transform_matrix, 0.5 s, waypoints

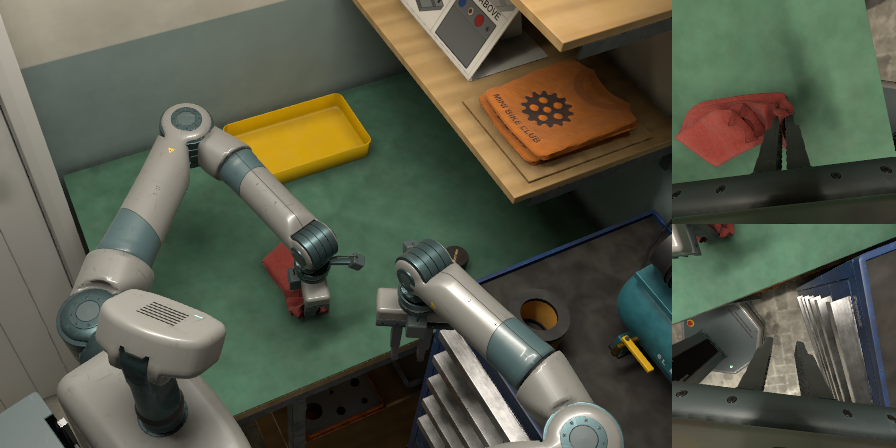R 484 -79 191, 0 0 -100, 72 -70 0, 34. L 479 183 29, 6 11 -99, -49 -86 -13, 7. Base. Camera -115 -509 1449, 43 45 -78, 75 -66 3
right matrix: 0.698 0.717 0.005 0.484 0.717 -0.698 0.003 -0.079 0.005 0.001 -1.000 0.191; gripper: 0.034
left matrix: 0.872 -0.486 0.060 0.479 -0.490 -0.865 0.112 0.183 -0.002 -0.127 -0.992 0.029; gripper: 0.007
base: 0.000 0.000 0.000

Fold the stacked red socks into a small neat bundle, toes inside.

right matrix: 0.697 0.717 0.006 0.483 0.717 -0.697 0.002 -0.079 0.006 0.003 -1.000 0.192
left matrix: 0.922 -0.387 0.006 0.511 -0.387 -0.922 0.005 0.259 0.004 -0.007 -1.000 0.090; gripper: 0.005
base: 0.000 0.000 -0.001
